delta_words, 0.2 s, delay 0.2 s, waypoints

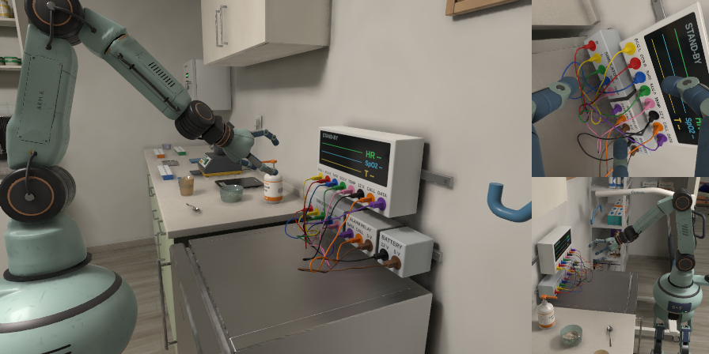R 3 186 949, 70 50 51, 71 -45 -54, 95, tips 0 -56 146, 49 28 147, -48 28 147. Base. Camera 483, 0 24 97, 100 0 0

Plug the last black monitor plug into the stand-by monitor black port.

done
